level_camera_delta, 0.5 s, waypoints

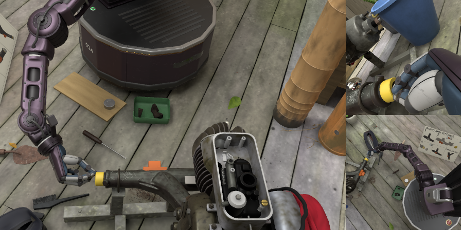R -113 828 478, 96 28 -5, -13 26 -96, 0, tips 12 31 103, 19 35 101, 4 34 101, -9 36 47, -18 35 43. Base. Camera 1041, 8 76 64, 99 -11 0

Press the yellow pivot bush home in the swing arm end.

R498500503499501501500t506527485i499499499m498496496r500500500l500500500 B500500500
